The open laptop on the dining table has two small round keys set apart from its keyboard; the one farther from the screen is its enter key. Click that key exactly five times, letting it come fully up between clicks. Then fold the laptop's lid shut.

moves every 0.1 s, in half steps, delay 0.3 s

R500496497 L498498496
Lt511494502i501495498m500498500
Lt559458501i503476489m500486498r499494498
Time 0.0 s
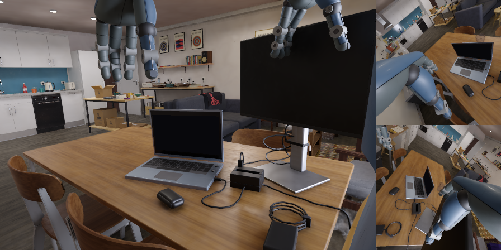C512 R581485415500600500447500585154t526483696i537667699m507668700r478668694e632324344 L468496389500600500553500415154t527517696i537333698m507332700r478331694e490340296

Lt592411480i506455473m500464493r498481493
Lt581371447i508446461m501446481r494454477
Lt517363426i507463470m501443468r494454474
Lt473401441i504481482m501468478r494463473
L500498494t471455473i502492491m500484485r497486487
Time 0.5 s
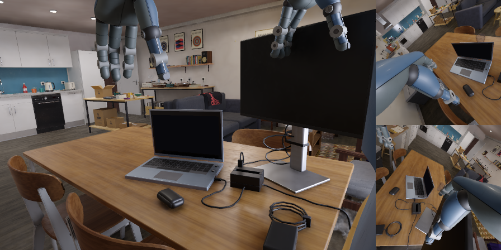C512 R581485415500600500447500585154t526483696i537667699m507668700r478668694e632324344 L468496389500600500553500415139t586479697i540312689m507316698r477324691e490340297

Lt484489496i501495494m500496496
Lt494507512i502508506m500533522r501519516
Lt486518522i504521517m500625527r505595532
Lt473527526i504536524m501669467r510655486
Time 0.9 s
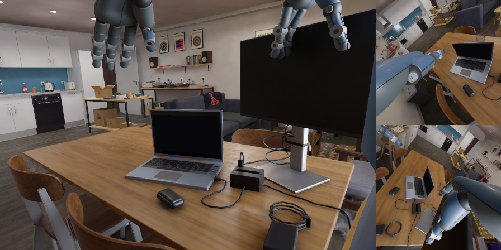C512 R581485415500600500447500585154t526483696i537667699m507668700r478668694e632324344 L468496389500600500553500415044t602340621i546279664m508262669r470274661e490340296

Lt465525518i503527516m502629411r510637420
L500496497t471518507i501517508m501551413r506568410
Lt484505498i500510504
Lt495505500m500499489r501500488
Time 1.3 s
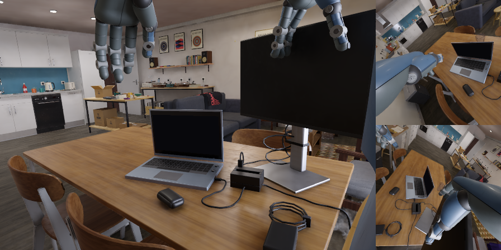C512 R581485415500600500447500585154t526483696i537667699m507668700r478668694e632324344 L468497389500600499553499415000t584356644i549303684m508385692r476373691e491340297

Lt500504502r500499492
Rt511506502i500505498m500501500 Lt501505502
Rt559542501i503524489m500514498r499506498 Lt500503501
Rt592589480i506545473m500536493r498519493
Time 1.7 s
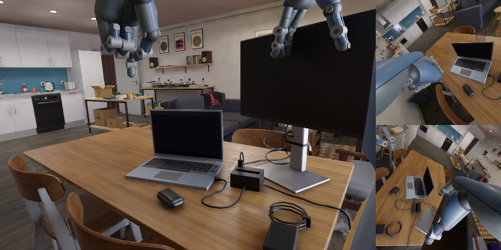C512 R581485415500600500447500585154t526483696i537667699m507668700r478668694e632324344 L468496389500600500553500415000t555371649i550323693m509436605r482441601e491340297

Rt581628447i509554461m501555481r494546477
Rt518637425i507537470m501557468r494546474
Rt473599441m501531479r494538473
Rt469547472i501508491m500516485r497514487
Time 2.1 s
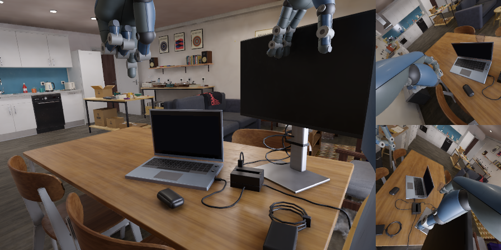C512 R581485415500600500447500585139t586521697i540688689m507684698r477676691e632324344 L468496389500600500553500415000t556376651i550324693m509436603r482440595e491340297

Rt482512496i501505494
Rt493494511i502492507m500459526r501480516
Rt488481522i504479517m501368524r505411532
Rt475472526i504464525m501331461r510348490
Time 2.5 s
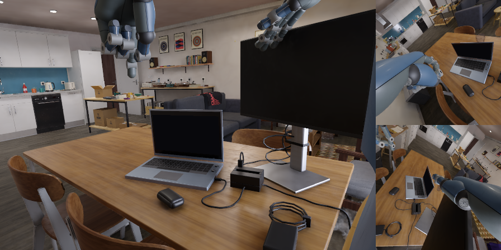C512 R581485415500600500447500585043t601660621i546721663m508737670r470726661e632324344 L468496389500600500553500415000t556376651i550324693m509436603r482440595e491340297

Rt463472518i503473516m501377412r510362424
R498496496t471485507i502485507m501456416r506428405
Rt485491503i501497501
Rt496496500i500500499m500501488
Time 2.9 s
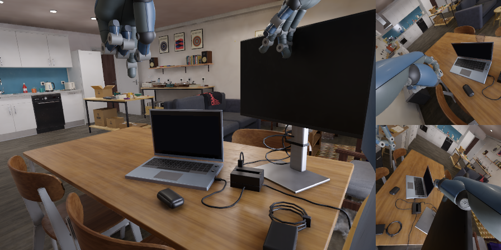C512 R581485415500600499447501585000t584644643i549695685m509608689r476632691e632324344 L468496389500600500553500415000t556376651i550324693m509436603r482440595e491340297

Rt500499498i500502498r500501495
Rt500499499i501503498m500500498 L503506503
Rt500498500 L505516512500502500500
Rt500498500 L512534529500504500500
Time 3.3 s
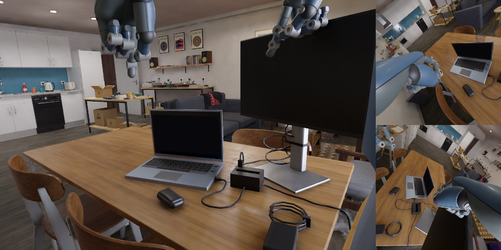C512 R581485415500600500447500585000t556626652i550673696m510564605r482560597e632324344 L468496389500600500553500415000t556376651i550324693m509436603r482440595e491340297

Ri500505497 L521552544502508501500
L532572561502512501500
L543586573503516500500
Ri501506497 L551596579503520500500
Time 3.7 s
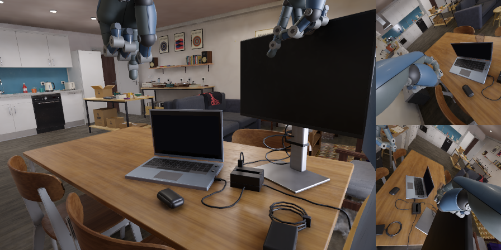C512 R581485415500600500447500585000t556624652i550670698m509564603r481560595e632324344 L469498391500600500552500415000t556376651i550324693m509436603r482440595e490342299

L558600580504524501500
L563602577504526501500
L569604574507530501500
L571606568507532501500e441626570
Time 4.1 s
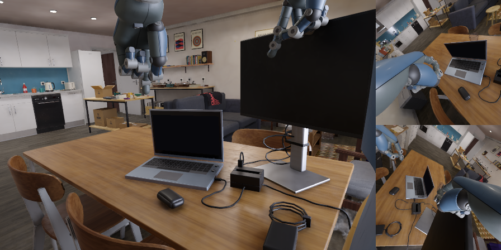C512 R581485415500600500447500585000t556623652i549669698m509564603r481560595e632324344 L474511402500600499546499411000t556376651i550324693m509436603r482440595e487353310

L572608566508534499500e439634566
L573608562507536498500e446638561
L573610559507536498500e452642557
L573614553507536498500e458646551
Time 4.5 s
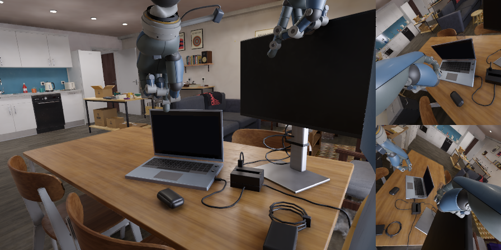C512 R581485415500600500447500585000t556623652i549669698m509564603r481560595e632324344 L484527414499600499532499405000t556376651i550324693m509436603r482440595e483369322

L574616549507536498500e463652547
L568620544508534499500e468656541
L563624540508532499500e470664535
L553628534508526499500e478666529
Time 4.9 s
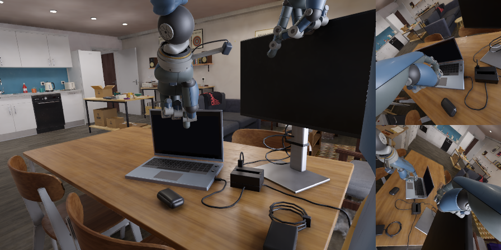C512 R581485415500600500447500585000t556623652i549669698m509564603r481560595e632324343 L496544424499600500513500401000t556376651i550324693m509436603r482440595e479387331

L545630527507522498500e482668521
L534618521507516498500e488652514
L524602515e495634506
L516580509e494606500
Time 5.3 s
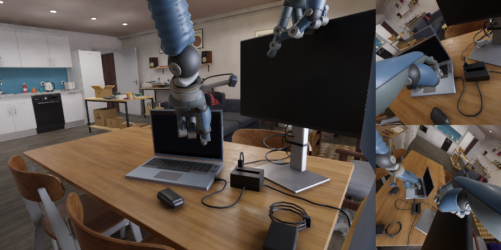C512 R581485415500600500447500585000t556623652i549669698m509564603r481560595e632324343 L506564431500600501496501400000t556376651i550324693m509436603r482440595e477409337

L510562503e496588499
L506540500e496566499
Le498540499
L498506499
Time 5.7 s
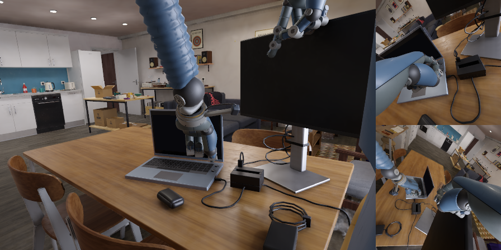C512 R581485415500600500447500585000t556623652i549669698m509564603r481560595e631323344 L510581435500600502488502401000t556376651i550324693m509436603r482440595e478427339

hold
hold
hold
hold
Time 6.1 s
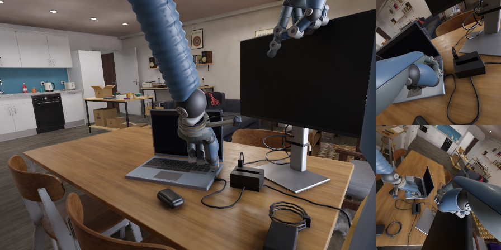C512 R581485415500600500447500585000t556623652i549669698m509564603r481560595e632324343 L511586435501600503489503401000t556376651i550324693m509436603r482440595e477434339

hold
hold
L498494493
hold
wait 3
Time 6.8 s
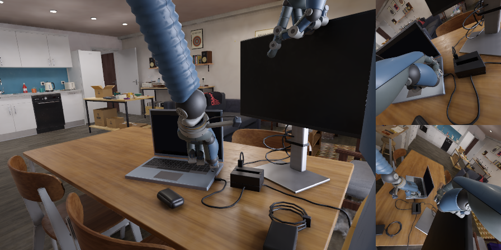C512 R581485415500600500447500585000t556623652i549669698m509564603r481560595e632324343 L511586435501600504489504401000t556376651i550324693m509436603r482440595e476434339

L498506499
L500516500
L500526500
L500528497
L498522499
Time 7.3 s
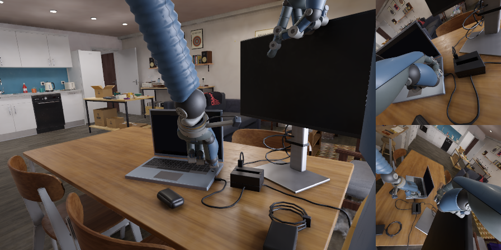C512 R581485415500600500447500585000t556623652i549669698m509564603r481560595e632324343 L511586435501600504489504401000t556376651i550324693m509436603r482440595e476434339

L498516496
hold
hold
hold
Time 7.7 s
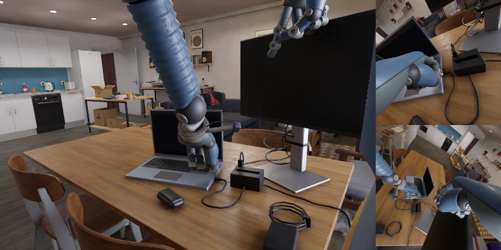C512 R581485415500600500447500585000t556623652i549669698m509564603r481560595e632324343 L511590435501600503489504401000t556376651i550324693m509436603r482440595e477438339

Li499501500
hold
Li499502500
L498502493
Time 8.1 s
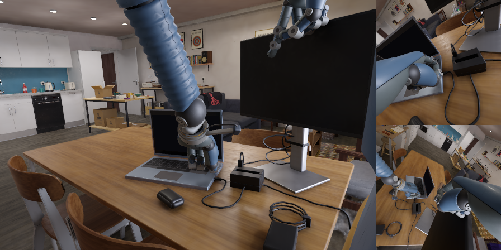C512 R581485415500600500447500585000t556623652i549669698m509564603r481560595e632324344 L511591436501600505488505401000t556376651i551324693m509436603r482440595e475440338

L498490493
L498478493
L498476493
Li500502501
L500500494i500500501
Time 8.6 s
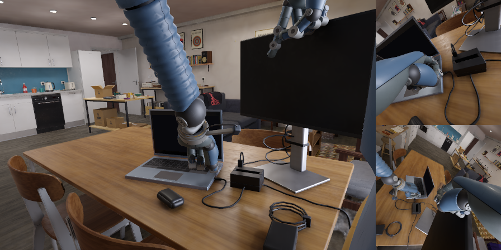C512 R581485415500600500447500585000t556623652i549669698m509564603r481560595e632324343 L511591436501600505489505401000t556376651i550324692m509436603r482440595e475440338

L500516494i500499500
L498522496
L498514496
L498494496
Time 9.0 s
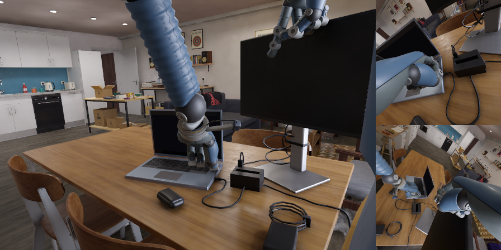C512 R581485415500600500447500585000t556623652i549669698m509564603r481560595e632324343 L511589435501600504489504401000t556376651i550325694m509436603r482440595e476437339

L497482495e510492503
L498478496i500501501e513484503
L498480496e515488504
L498498496e519508505
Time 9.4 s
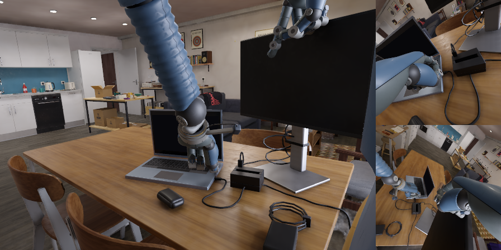C512 R581485415500600500447500585000t556623652i549669698m509564603r481560595e632324343 L511591435501600505489505401000t556376651i550324693m509436603r482440595e476440338

L500516494e520526504
L498522496e517532501
Le514528502
L498496496e506508500
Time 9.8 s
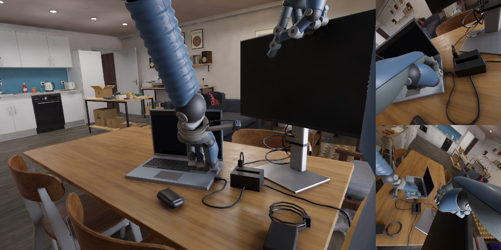C512 R581485415500600500447500585000t556623652i549669698m509564603r481560595e632324343 L511589435501600504489504401000t556376651i550325694m509436603r482440595e476437339

L498482493i500500499e513492506
L500478494e516484506
Le519486505
L500498494
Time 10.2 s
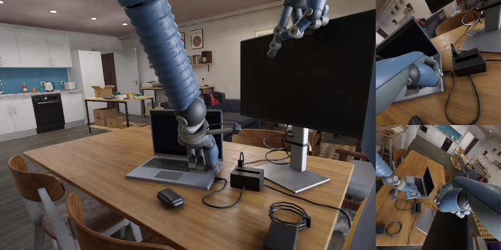C512 R581485415500600500447500585000t556623652i549669698m509564603r481560595e632324344 L511591436501600505489505401000t556376651i550324693m509436603r482440595e476440338

L498516496i500500501
L498522496
hold
L497494497
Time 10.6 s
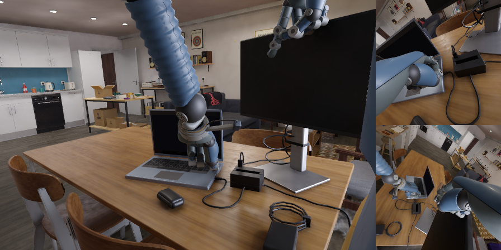C512 R581485415500600500447500585000t556623652i549669698m509564603r481560595e632324343 L511589435501600504489504401000t556376651i550324693m509436603r482440595e476437339

L497482495
L497478495i500502500
hold
L500498494
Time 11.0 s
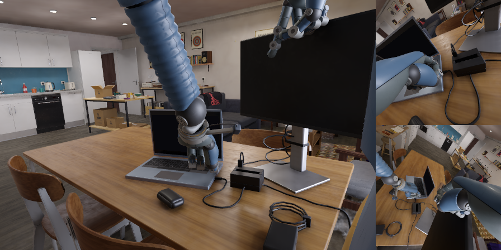C512 R581485415500600500447500585000t556623652i549669698m509564603r481560595e632324344 L511591436501600505489505401000t556376651i550323693m509436603r482440595e476440338

L500516494i500499500
L498522496
hold
L498494496
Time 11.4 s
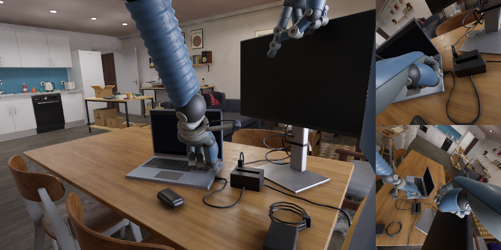C512 R581485415500600500447500585000t556623652i549669698m509564603r481560595e632324344 L511589435501600504489504401000t556376651i550325693m509436603r482440595e476437339

L498482496
L500478494
L498478496
hold
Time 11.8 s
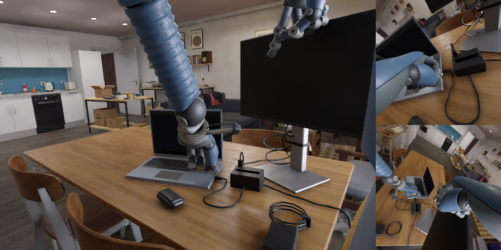C512 R581485415500600500447500585000t556623652i549669698m509564603r481560595e632324344 L511591435501600505489505401000t556376651i551324693m509436603r482440595e476440338

hold
hold
hold
hold
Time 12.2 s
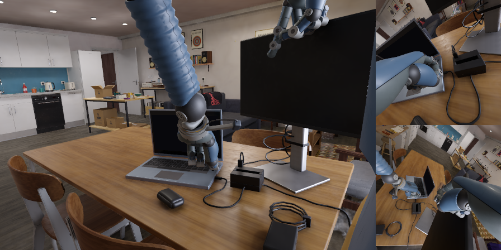C512 R581485415500600500447500585000t556623652i549669698m509564603r481560595e632324344 L511588435501600504489504401000t556376651i550324693m509436603r482440595e476436339

R485502503 L491492495500502500500
R468508510 L482488490499506502500
R444518523502502501500 L468484486499510502500
R422526539502504501500 L455484483499514502500
R407534561503506503500 L440482478502518501500
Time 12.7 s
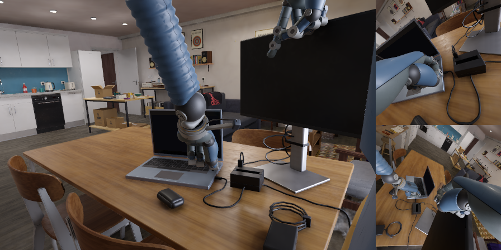C512 R580485415500600500447500585000t556623652i549669698m509564603r481560595e631324344 L511588435501600504488504401000t556376651i550324693m509436603r482440595e476436339

R398540574503506503500 L431480473502522501500
R395546587505506504500 L418480470502524501500
R396548593506508505500 L411480467499526502500
R400552597506508505500 L405482464499528502500
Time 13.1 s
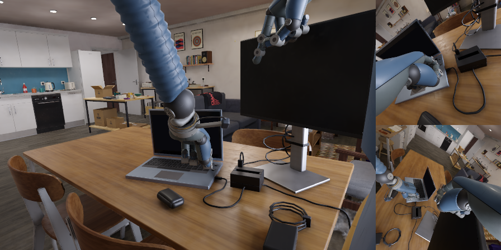C512 R569490422500600500449500586000t556623652i549669698m509564603r481560595e619326350 L504586433499600504481504402000t556376651i550324693m509436603r482440595e470434337

R404554599506508505500 L402484464499528502500
R407558602508508506500 L400486463499528502500
R408560603508508506500 L399490465499528502500
R411564603 L398494466499528502500
